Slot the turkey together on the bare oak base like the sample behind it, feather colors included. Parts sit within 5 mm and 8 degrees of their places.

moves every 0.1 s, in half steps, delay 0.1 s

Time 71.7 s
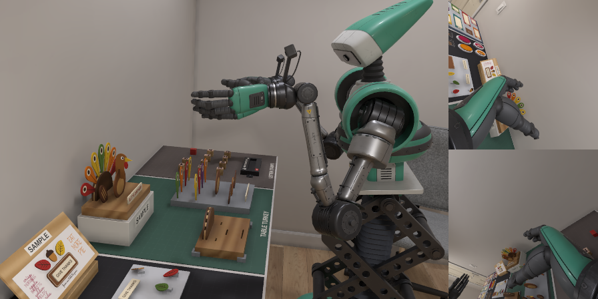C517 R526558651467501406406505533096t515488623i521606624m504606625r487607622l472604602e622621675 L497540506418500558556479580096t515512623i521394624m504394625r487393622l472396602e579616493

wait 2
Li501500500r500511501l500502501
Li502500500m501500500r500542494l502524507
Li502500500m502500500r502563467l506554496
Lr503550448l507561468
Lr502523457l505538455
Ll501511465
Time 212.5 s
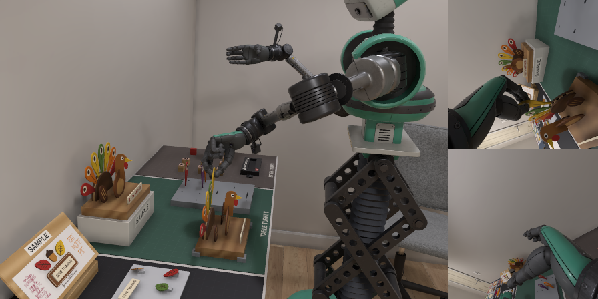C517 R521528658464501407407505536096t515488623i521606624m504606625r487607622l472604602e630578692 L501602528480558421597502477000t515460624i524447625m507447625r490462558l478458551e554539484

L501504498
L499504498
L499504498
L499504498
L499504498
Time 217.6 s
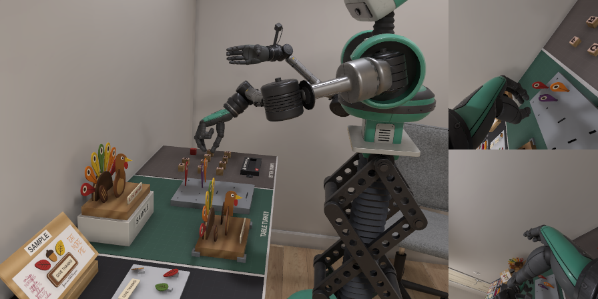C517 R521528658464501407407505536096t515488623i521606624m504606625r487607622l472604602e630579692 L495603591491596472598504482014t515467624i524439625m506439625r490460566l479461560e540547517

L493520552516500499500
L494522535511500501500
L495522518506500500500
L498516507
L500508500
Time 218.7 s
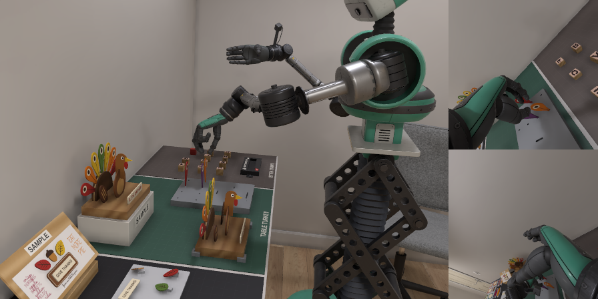C517 R521528658464501407407505536096t515488623i521606624m504606625r487607622l472604602e630578692 L493609603493598483598505483014t515467624i524439625m506439625r490460566l479461560e541552522

L502540501
L502542499501500504500e504512505
L502536499
L500524500
L500512500
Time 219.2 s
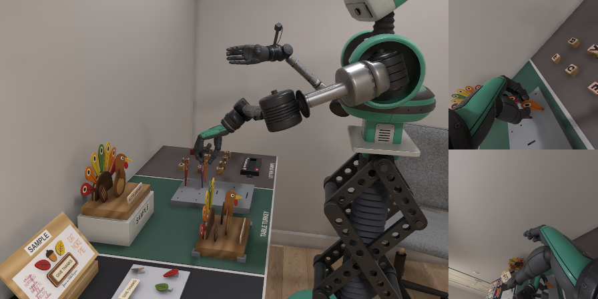C517 R521528658464501407407505536096t515488623i521606624m504606625r487607622l472604602e630579692 L494619603489598484598508482014t515467624i524439625m506439625r490460566l479461560e542555523

hold
hold
Lt500497500i500503500m500503500
Lt500495500i500505500m500505500
Lt500495500i500506500m500505500
Lt500495500i500506500m500505500
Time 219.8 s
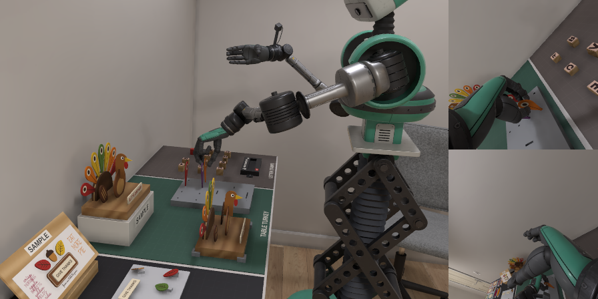C517 R521528658464501407407505536096t515488623i521606624m504606625r487607622l472604602e630579692 L494620603489598485598508482007t515464624i524442626m506443626r490460566l479461560e542556523

Lt500495500i500506500m500505500
Lt500495500m500505500
Lt501495498i499503498m500502498
Lt502488495i498505497m500504496r500500498l500499498
Lt502481492i497508496m499507495r500500497l501500497
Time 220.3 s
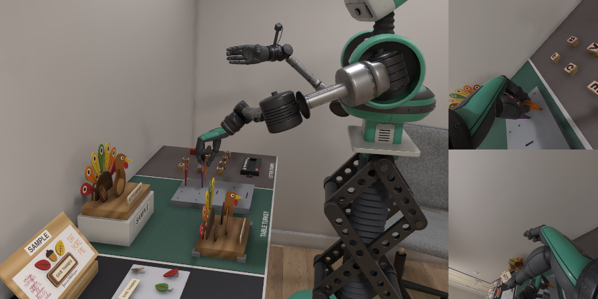C517 R521528658464501407407505536096t515488623i521606624m504606625r487607622l472604602e630579692 L494620603489598485598508482000t515461625i524447626m506446626r490460566l479461560e542556523

Lm499508496l501500497
Lr500500497l501500497
Li498509496r500500497
Lt503483493l500500498
Lm500508496r500500497l500500498
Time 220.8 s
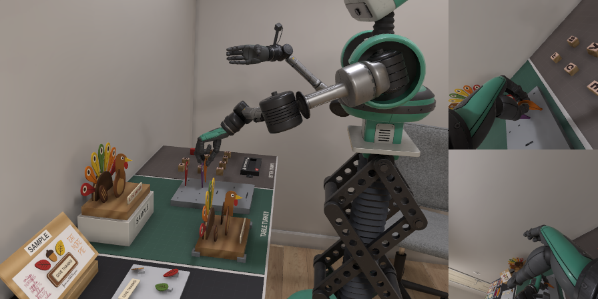C517 R521528658464501407407505536096t515488623i521606624m504606625r487607622l472604602e630579692 L494620603489598485598508482000t514460624i523447625m505446625r491460561l479461555e542556523

hold
Li498509497r499499497l500499498
hold
hold
L500496500r500499499l500499499
L500484500
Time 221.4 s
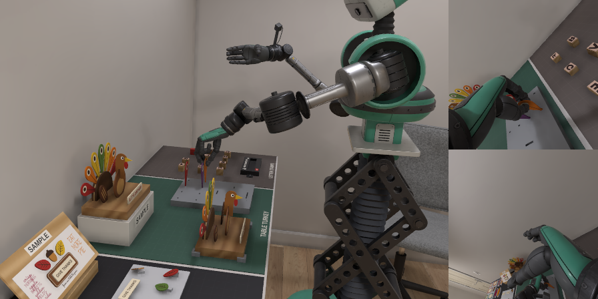C517 R521528658464501407407505536096t515488623i521606624m504606625r487607622l472604602e630579692 L494620603489598485598508482000t515460624i524447626m506446625r490459557l478459552e542555523

L500468500498500501500
L501450502496500499500t502483493r500499499l500499499
L501434502492500500500
L501418502486500502500e485460513
L502408499482500501500e484452517
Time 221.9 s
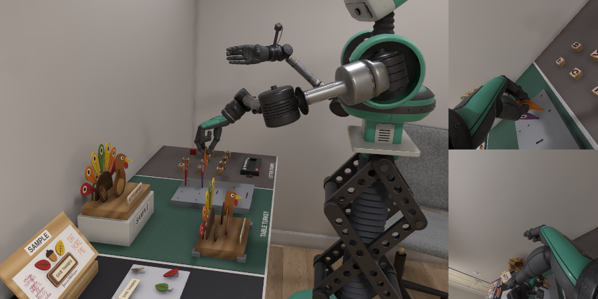C517 R521528658464501407407505536096t515488623i521606624m504606625r487607622l472604602e630579692 L494606603488597479598508482000t515460624i524447626m506446625r490458556l478458551e540549524

L506410477478500502500e488454501
L512426449474500504500e492458481
L516452420470498503500
L518476405470498503500
L518494399468500503500
